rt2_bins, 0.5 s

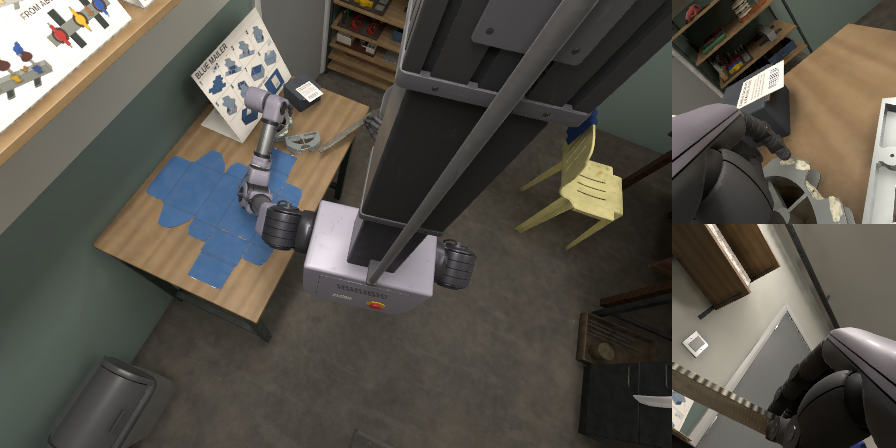R 664 63 903, 60 79 -10, 6 9 99, 0, tips 15 38 124, 21 52 125, 5 54 125, -12 56 121, -29 50 109. L 588 389 886, 2 -3 -100, -96 26 -2, 51, tips 15 -2 124, 25 -92 126, 5 -44 74, -11 -40 66, -27 -38 60. Base. Camera -300 98 1940, 43 -1 -90, 20 -97 10

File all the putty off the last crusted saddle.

0 128 128 128 128 128 128 255 128 128 128 128 128 128 128 128 128 128 128 128 128 128 128 137 153 128 128 129 183 119 128 128 128 128 128 128 128 128 128 128 128 128 128 128 128 128 128 128
